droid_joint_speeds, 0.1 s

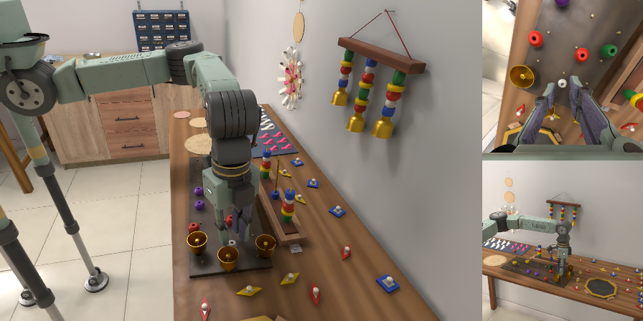R joints -6 96 88 94 84 92 159, 632 -355 52, 1 0 -100, 92 38 1, 25. Torso joints 525. Base. Camera 564 -737 468, 18 82 -54, 98 -21 1

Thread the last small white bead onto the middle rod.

[0.00, -0.07, 0.07, 0.01, 0.07, -0.07, -0.01, 0.79, 0.000, 0.000, 0.000, 0.00]
